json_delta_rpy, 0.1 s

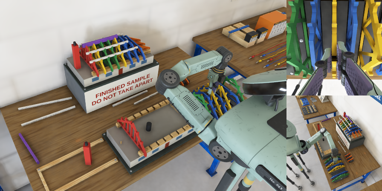R 559 -297 118, 0 0 -100, 0 -100 0, 8. Base. Camera -60 701 1062, 57 -46 -68, -58 -81 7

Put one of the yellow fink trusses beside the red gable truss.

{"arm": {"position": {"x": 0.3, "y": 0.0, "z": 3.4}, "grip": 0.00}}
